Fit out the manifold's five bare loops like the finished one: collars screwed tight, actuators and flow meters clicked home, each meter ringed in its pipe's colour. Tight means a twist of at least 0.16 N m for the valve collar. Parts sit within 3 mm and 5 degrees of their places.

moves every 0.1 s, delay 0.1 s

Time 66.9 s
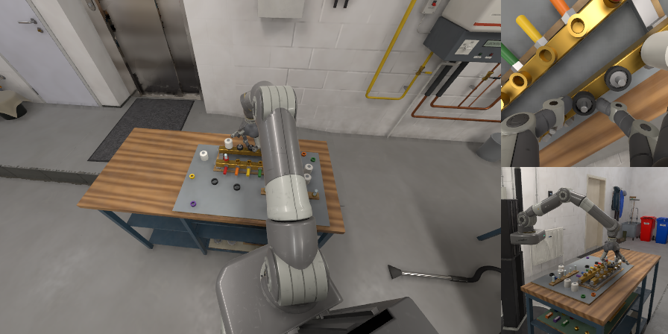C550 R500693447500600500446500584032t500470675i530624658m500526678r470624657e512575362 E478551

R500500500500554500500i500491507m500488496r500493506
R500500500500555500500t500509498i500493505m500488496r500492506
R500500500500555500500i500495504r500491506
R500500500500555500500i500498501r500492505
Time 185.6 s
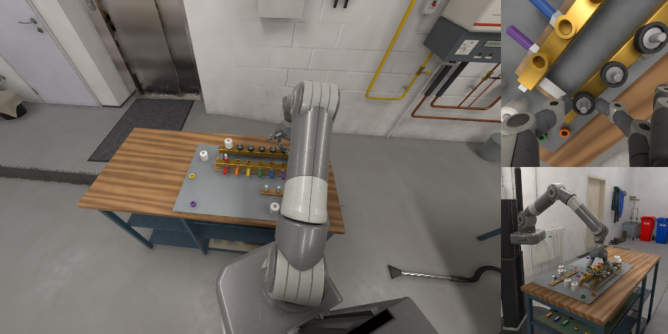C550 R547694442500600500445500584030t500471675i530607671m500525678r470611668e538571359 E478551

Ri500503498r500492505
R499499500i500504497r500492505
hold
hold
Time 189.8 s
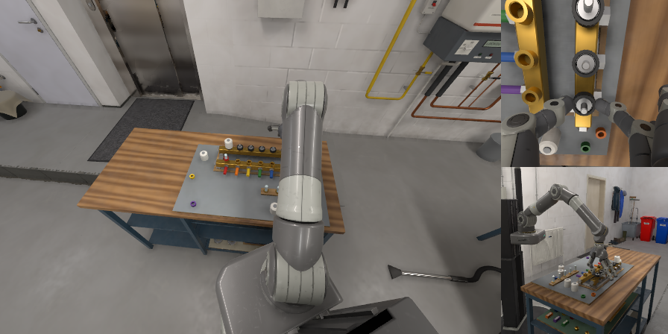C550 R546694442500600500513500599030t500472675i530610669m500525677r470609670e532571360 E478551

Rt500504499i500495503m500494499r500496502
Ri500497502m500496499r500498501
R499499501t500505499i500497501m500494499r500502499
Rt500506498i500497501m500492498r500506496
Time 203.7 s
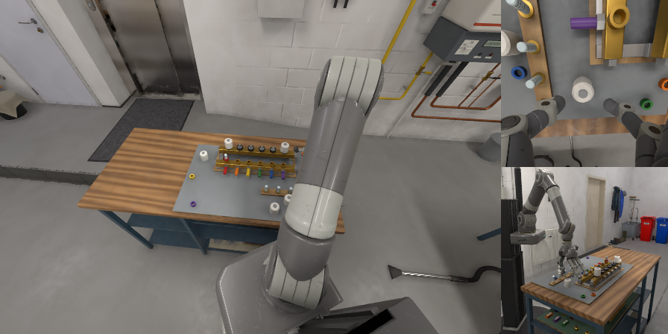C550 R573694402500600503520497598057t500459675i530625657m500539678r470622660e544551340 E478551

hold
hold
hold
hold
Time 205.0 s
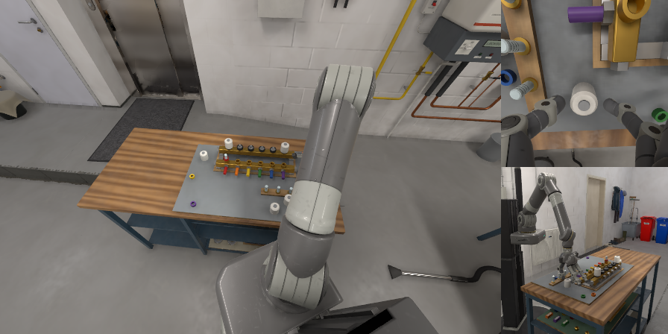C550 R573704402500600502520498598056t500459675i530625657m500539678r470622660e546557346 E478551

R500509500t500502500i500500499m500497500r500503497
R500505500t500510501m500491501
Rt500504500i500499500m500494500r500503497
Rt500514497i500497503m500479494r500500499
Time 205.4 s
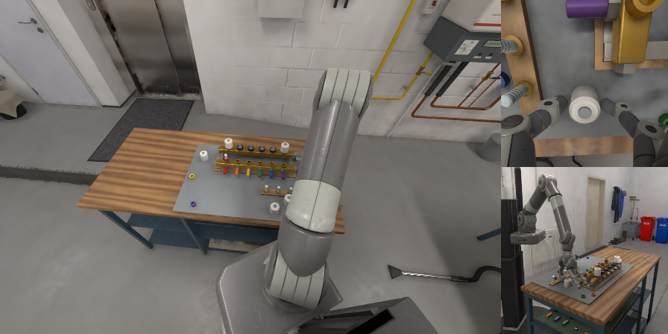C550 R573706402500600502520498598042t500466676i530624657m500531678r470620661e547558347 E478551

Rt500505500i500501500m500496500r500504496
R500498500t500505499i500501500m500494499
R500495500t500515496i500495504m500478493r500503497
R500491500t500524492i500493506m500463484r500498501
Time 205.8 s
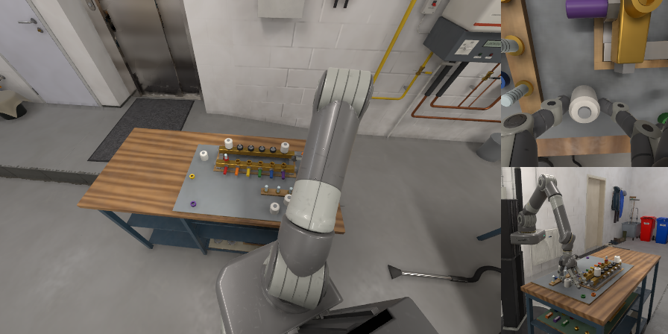C550 R573706402500600502520498598037t500468676i530623659m500528678r470618663e546558346 E478551

R499487500t500524491i500492506m500463484r500495504
R499485500t500524492i500492506m500464485r500496503
R500485500t500523492i500492506m500466486r500497502
R500491499t500522493i500492505m500467487
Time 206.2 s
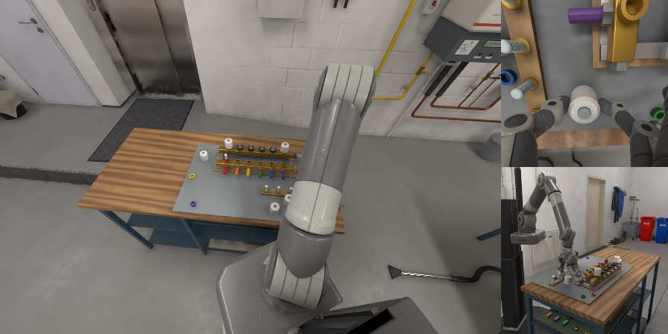C550 R573699402500600502520498598036t500469675i530613667m500528677r470609670e545554344 E478551

Rt500521493i500492505m500468487r500499500
Ri500492505m500469488
Rt500520493i500492505
R501498500t500520494i500493504
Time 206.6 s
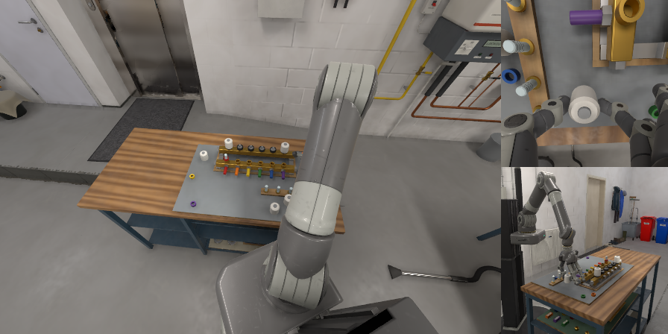C550 R572699402500600502520498598036t500469675i530603673m500528677r470603674e545554343 E478551

R500488500i500496502m500470489r500505497
R498476502
R490463509500496500500i500498500
R481456518500492500500
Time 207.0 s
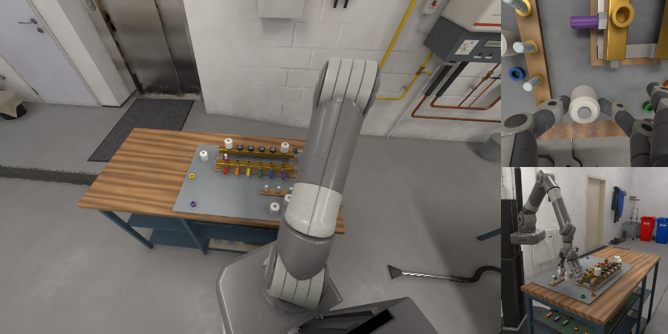C550 R571689404500600503517497598036t500469675i530598675m500528678r470606671e542549339 E478551

R470462529499488500500t500519494i500497501
R462473538499484500500
R458483543500482500500
R457488543500482500500
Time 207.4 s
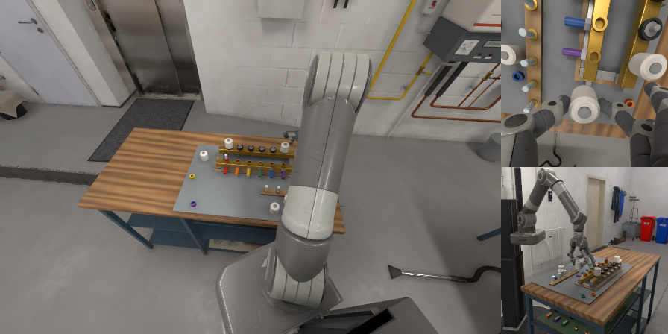C550 R556676419500600502495498600036t500469675i530595676m500528678r470607671e536549340 E478551

R457492543500482500500m500471489
R457496543500482500500
R459508541500483500500
R464519535501485500500
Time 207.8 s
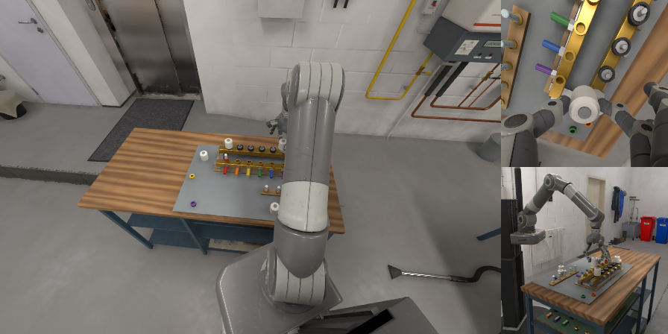C550 R537675438499600501468499595036t500469675i530595676m500528678r470607671e530559351 E478551

R478525521501491500500
R493524507501497500500
R501514500
hold
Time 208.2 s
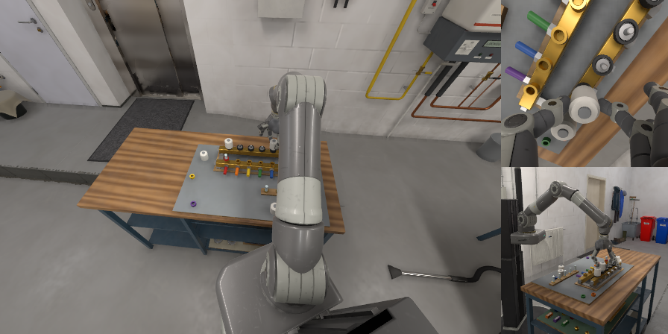C550 R531685443500600501460499592036t500469675i530595676m500528678r470607671e528567357 E478551

hold
R500500500
hold
R500502500501500501500
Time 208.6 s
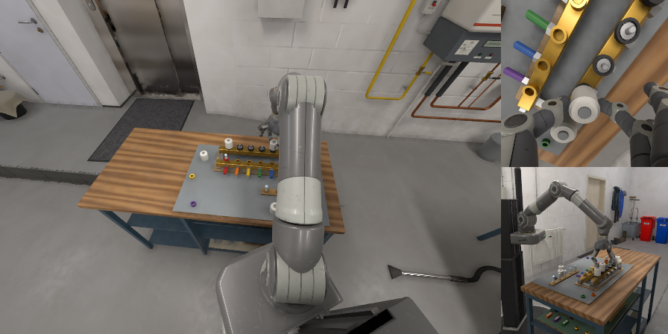C550 R531685444499600502460498592036t500469675i530595676m500528678r470607671e529566357 E478551

R500503499
R500504499501500501500
R500505500
R500506500
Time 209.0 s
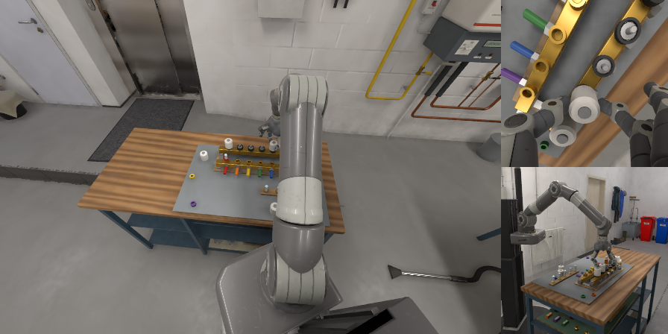C550 R531687443498600503460497592036t500469675i530595676m500528678r470607671e530566357 E478551

R500505500
R500505500
R500506500
R500509500
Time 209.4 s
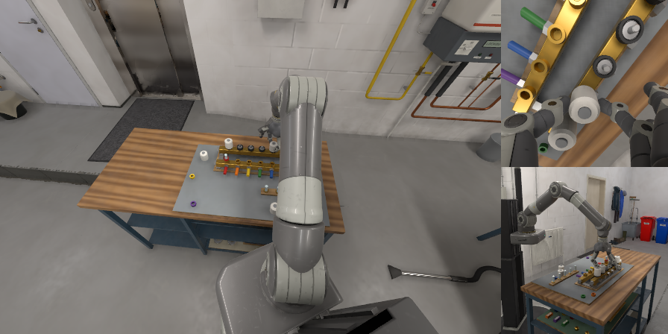C550 R531688444498600503460496592036t500469675i530595676m500528678r470607671e530567358 E478551

R500511500
R500513500
R500500501t500519494m500470489
hold
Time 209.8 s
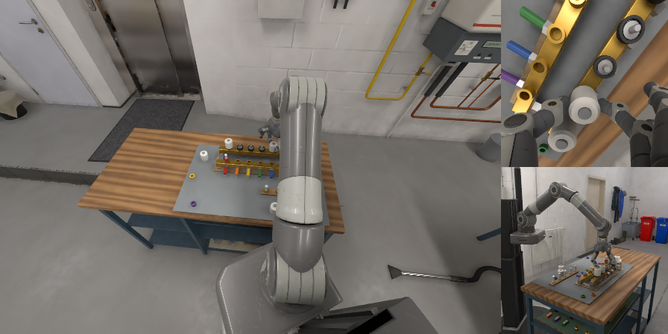C550 R531688444498600503460497592036t500469675i530595676m500528678r470607671e530567358 E478551

hold
hold
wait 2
R500499500
R500497500
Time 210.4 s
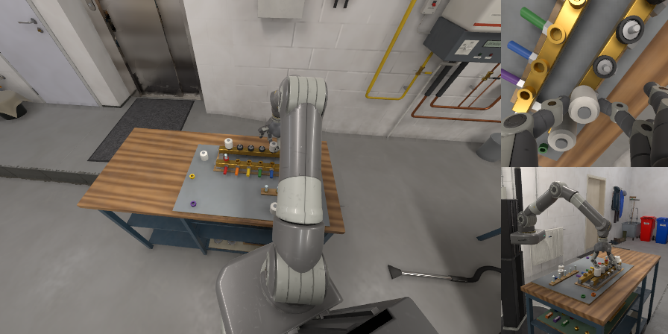C550 R531688444498600503460497592036t500468675i530595676m500528678r470607671e530567357 E478551

R500497500
hold
R500497500
hold
Rt500518495m500473490
R500499500t500516496m500476492
R500501500t500511497m500483495
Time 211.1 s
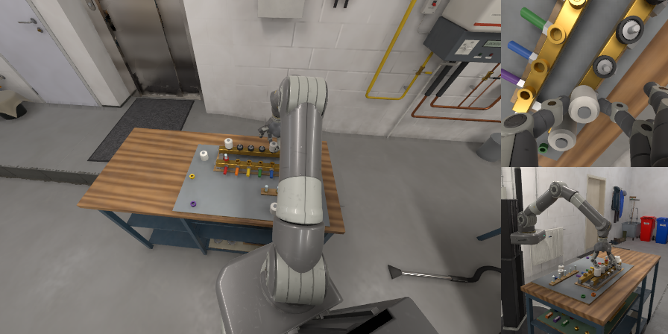C550 R531688443498600503460497592036t500468675i530595676m500528678r470607671e530567357 E478551

Rt500504499m500494499
Rt500499500m500501500
Rt500498500m500502500
Rt500497500m500503500
Rt500496500m500504500
Rt500492500i500514492m500508500r500508494
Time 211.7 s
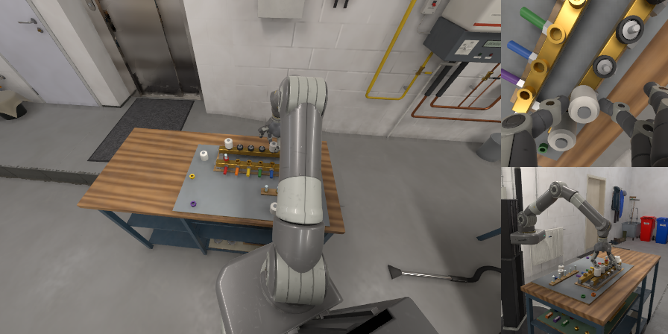C550 R531688444498600503460496592044t500464676i530595676m500532678r470607671e530567357 E478551

Rt500495500i500517491r500507495
Ri500517490r500513490
Ri500514490
R500494499t500498500i500513490m500502500r500506495
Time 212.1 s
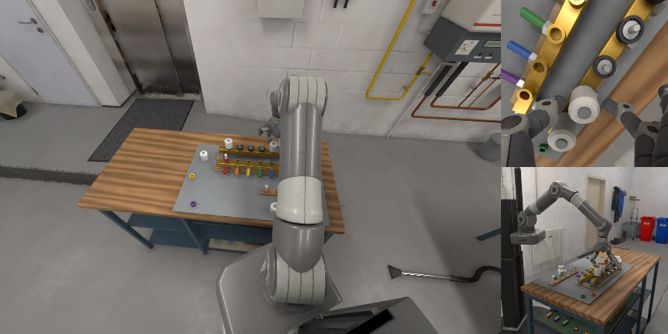C550 R531688444498600503460496592055t500460676i530615665m500538678r470618663e530567357 E478551

R500484499r500505495
R502474491500497500500m500501500r500505496
R505467476500493500500i500502498r500508493
R508472460500489499500r500505496
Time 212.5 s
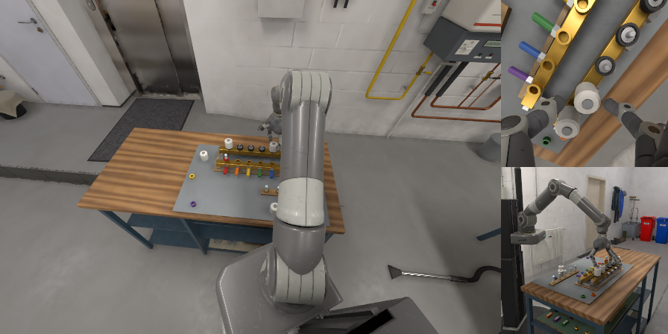C550 R532678438498600503455496589058t500458676i530624658m500539678r470621660e530559351 E478551

R511487448499486499500i500501499r500504497
R512501443499485500500
R512508441499484500500
R512510441499484500500
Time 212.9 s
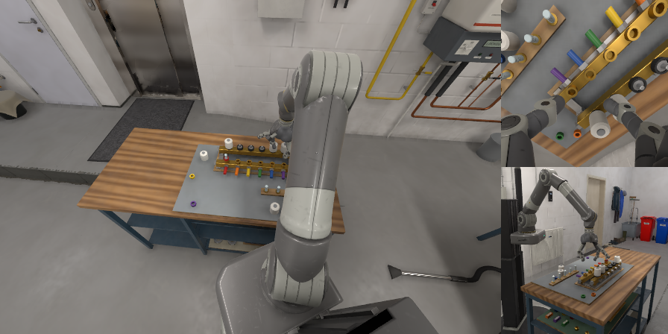C550 R537676414498600503436496577058t500458676i530625657m500539678r470624658e534545335 E478551

R511512442498484500500
R511514443498484499500
R511516443499484499500
R511518444499485500500
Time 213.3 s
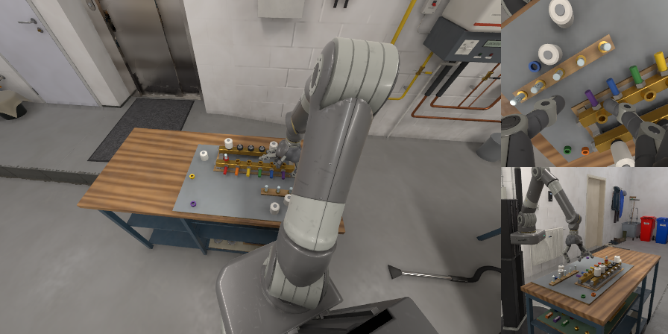C550 R542682389498600502419497559058t500458676i530625657m500539678r470624658e537538323 E478551

R511523447499486500500
R509525460499489500500
R504524478499494500500
R501518492
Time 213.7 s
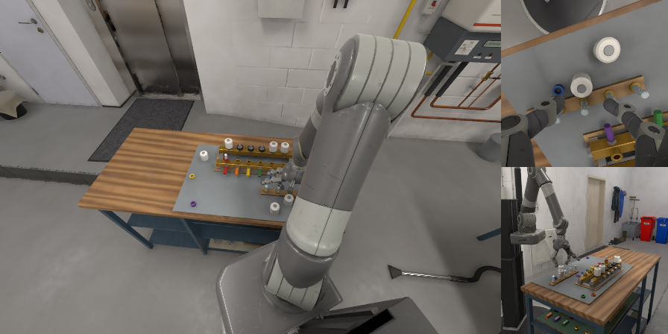C550 R545693371498600501410497544058t500458676i530625657m500539678r470624658e541538322 E478551

hold
R500501499
hold
R500500500
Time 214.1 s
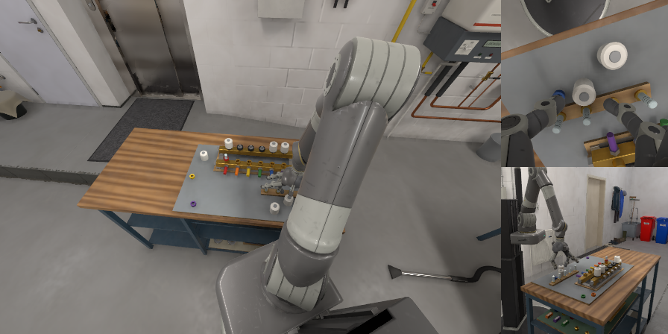C550 R545695371498600501410498544058t500458676i530625657m500539678r470624658e541539323 E478551

R500506501
R500516501
R500521500
R500522500501500500500
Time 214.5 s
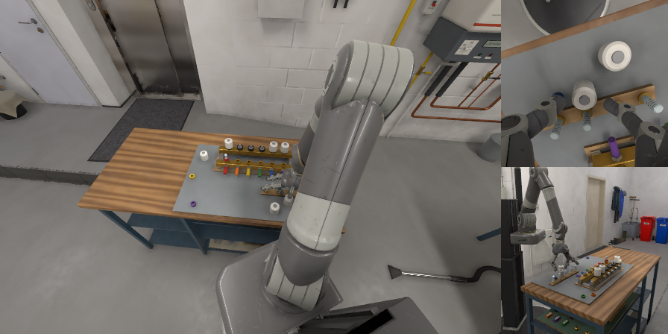C550 R545700371498600501410498544058t500458676i530625657m500539678r470624658e543542328 E478551

R501518500t500501500m500497499
R501512500t500507499i500496504m500489498r500499501
R500506500t500507500i500500501m500493500r500501499
R499502500500499500500t500511501m500491501
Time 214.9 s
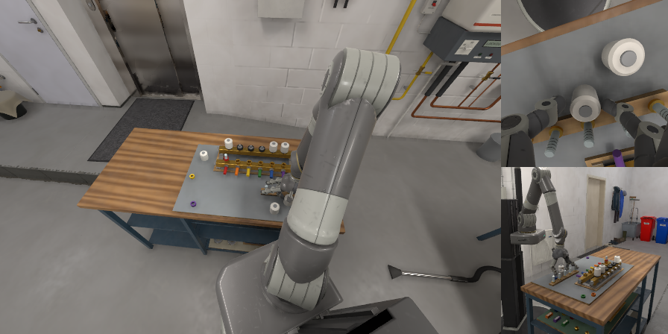C550 R546706371498600501410498544046t500463675i530623658m500532677r470623658e544545333 E478551

Rt500504500m500494499r500501499
R500500500500500500500t500514496i500497502m500478493r500498502
R500499500t500522492i500494505m500465486r500494505
R500497500t500526491i500492507m500463484r500491507
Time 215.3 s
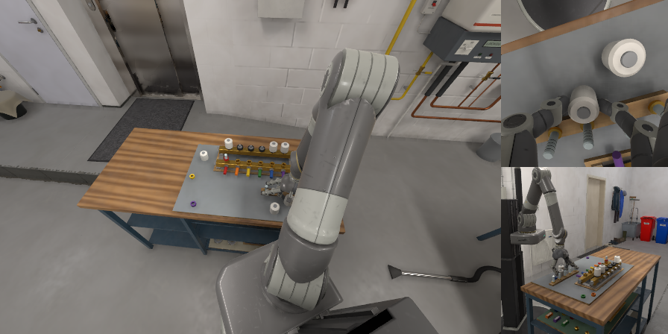C550 R545706371498600501410498544036t500468675i530618663m500527677r470620661e544545333 E478551

R500493500t500526491i500494505m500463484r500491507
R500489500i500495504r500494504
R500486500t500524491i500495503m500465485r500498502
R500485499t500524492i500496502m500465486
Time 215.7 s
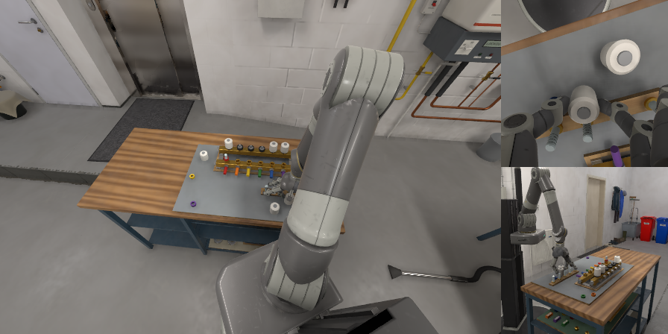C550 R545702371498600501410498544035t500468675i530610669m500527677r470607671e543543330 E478551

R500488499t500523492i500497502m500466486r500501499
R500494500i500494504r500499501
Ri500494504m500467486r500496502
Rt500522493i500497501m500467487
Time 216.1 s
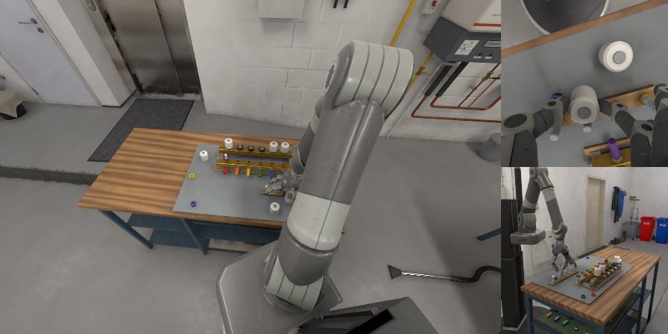C550 R545699371498600501410498544036t500468675i530604673m500527677r470607671e543541327 E478551

Rr500498501
R500494500i500499500r500496502
R500483501i500495502m500468487
R496473510500503500500
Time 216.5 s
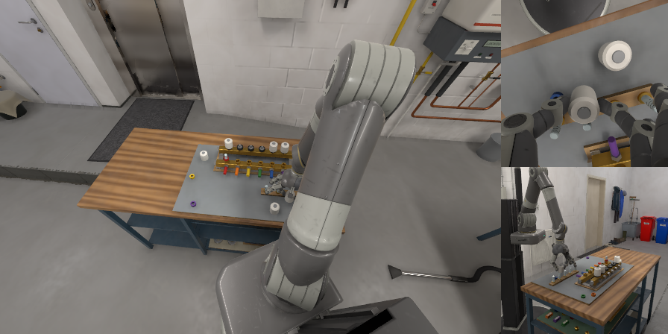C550 R545696371498600501410498544036t500468675i530601673m500527677r470602673e542539324 E478551

R489467525500508500500t500521493i500495502r500496502
R483470541500511500500i500496502
R479480551499513500500
R478488555499515500500
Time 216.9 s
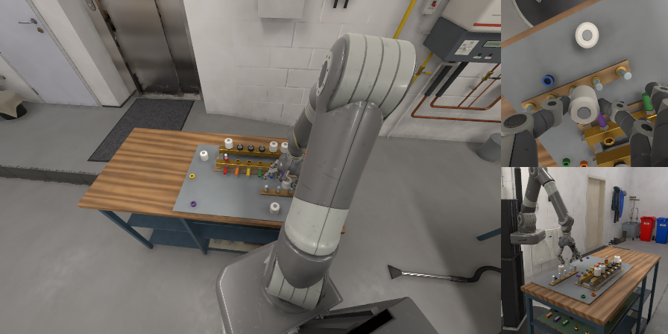C550 R539683387498600502418498557036t500468675i530596676m500527677r470598675e536538324 E478551

R478492556500515500500
R477494556501515500500
R477496556501515500500r500498500
R477497556500515500500
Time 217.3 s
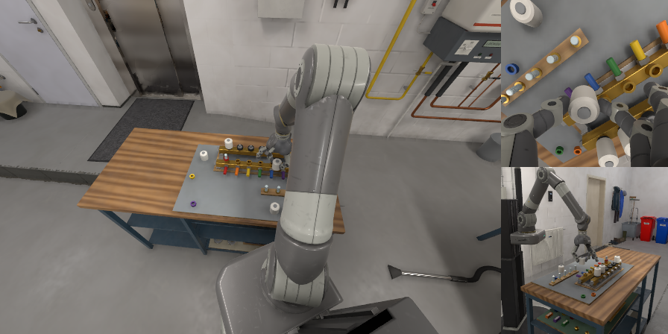C550 R529681412499600501434498575036t500468675i530595676m500527677r470597676e530546337 E478551

R477498556500515500500r500498501
R477499556501515500500
R478502555502515500500
R482507545502512500500
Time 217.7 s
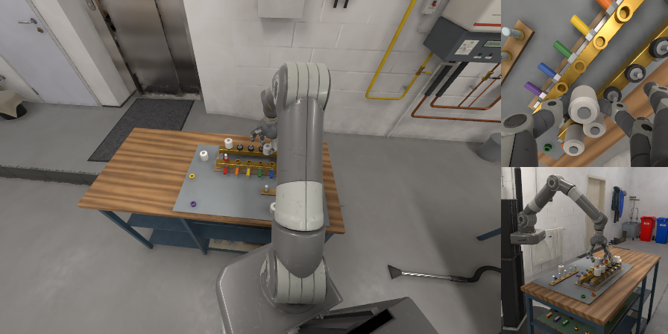C550 R519680437499600501454499589036t500468675i530595676m500527677r470595676e523560352 E478551

R488512529501507500500
R495511514501503500500
R500505504
hold
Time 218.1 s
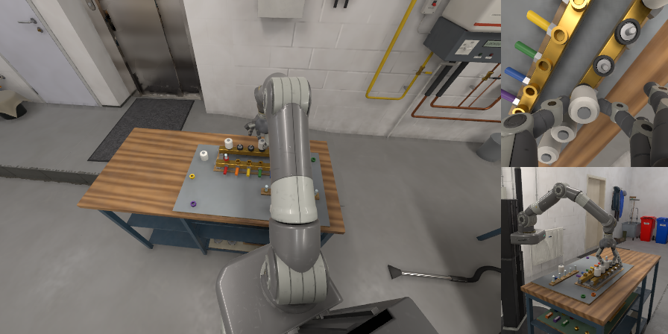C550 R516685445500600501460499592036t500468675i530595676m500527677r470595676e521568358 E478551

hold
hold
R500501500501500500500
R500503500
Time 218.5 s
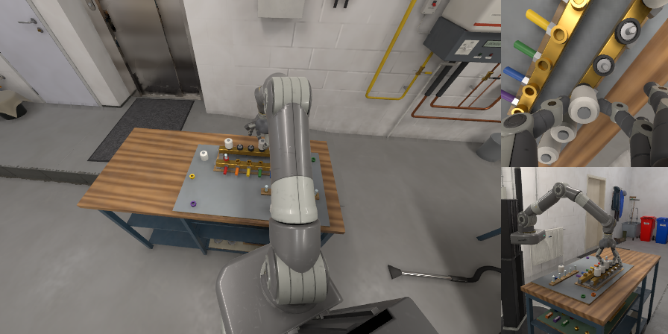C550 R516685445500600502460498592036t500468675i530595676m500527677r470595676e521567358 E478551

R500504499
R500505499
R500505500
R500504500
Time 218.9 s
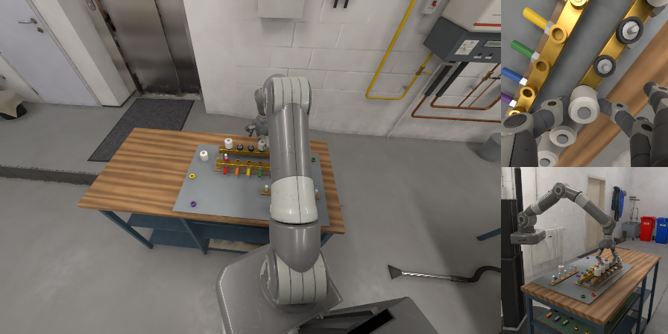C550 R516687445500600502460498592036t500468675i530595676m500527677r470595676e521568358 E478551

R500504500
R500504500
R500505499
R500507500
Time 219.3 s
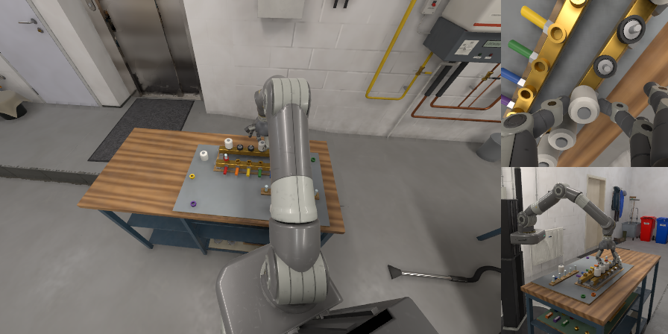C550 R516688446500600503460497591035t500469675i530595676m500527677r470595676e521569359 E478551

R500508500
R500510500
R500512500
R500500501t500522493m500466486r500499500
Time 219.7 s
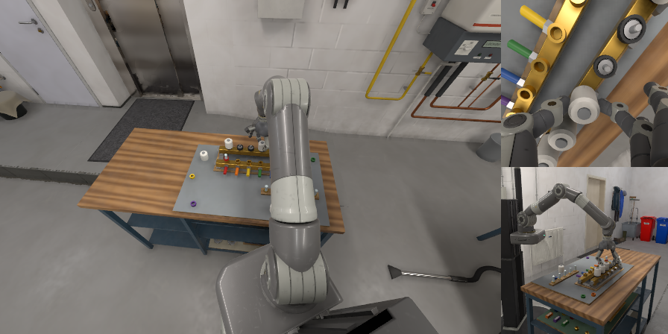C550 R516688446500600503460497591035t500469675i530595676m500527677r470595676e521569360 E478551

R500499500
hold
hold
hold
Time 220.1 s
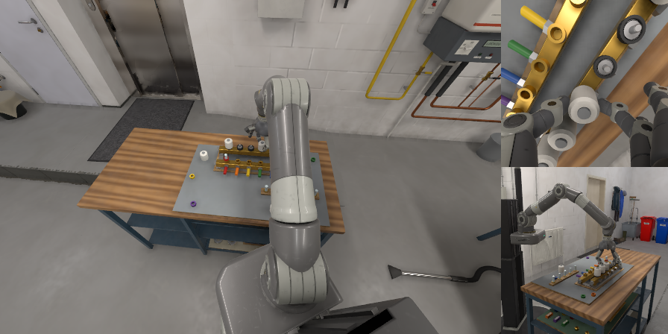C550 R516688445500600502460498591035t500468675i530595676m500527677r470594677e521569359 E478551

hold
R500498499
R500497499
R500496499
hold
Rm500467487
hold
R500497500t500519494m500470489
R500499500t500516495i500499500m500474491
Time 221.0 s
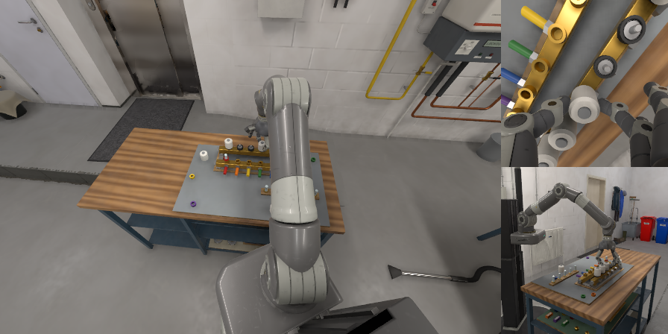C550 R516688445500600502460498591036t500469675i530595676m500528677r470594677e521568358 E478551

R500500499t500511497m500482494
R500501499t500504499i500501500m500494498
Rt500499500i500501500m500501500
Rt500498500m500502500
Rt500497500m500502500
Rt500496500m500503500
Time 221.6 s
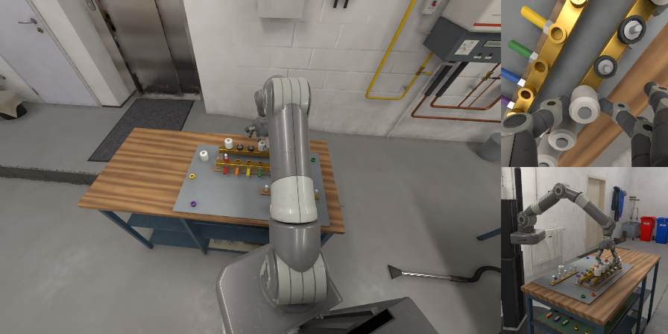C550 R516688445500600503460497591041t500467675i530595676m500531678r470594677e521568358 E478551

Rt500492500i500514492m500508500r500515492
Rt500494500i500519489m500507500r500517491
Ri500519488r500517490
R500493500t500498500i500515490m500502500r500516489
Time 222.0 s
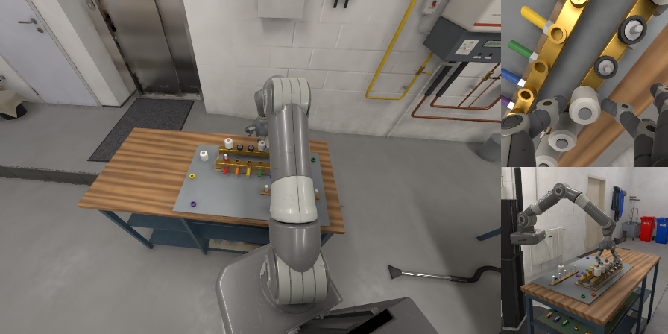C550 R516688445500600502460498591054t500460675i530610668m500538678r470608669e521568358 E478551

R500481499i500511491r500513490
R502473487500498500500i500507494m500501500r500509493
R505471467500495500500r500505496
R507479451500492501500i500502498
